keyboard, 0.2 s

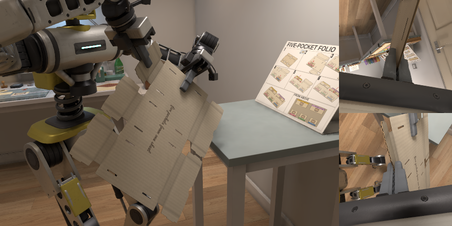R -69 106 735, 31 84 44, 84 -3 -54, 1. L 29 194 786, -45 53 -72, 54 -48 -69, 1. Camera 1191, -2 33 95, 100 6 0

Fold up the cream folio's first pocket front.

R> a9 f14 w17 i1 q1 j2 x1 L> r1 k7 e8 l12 x1
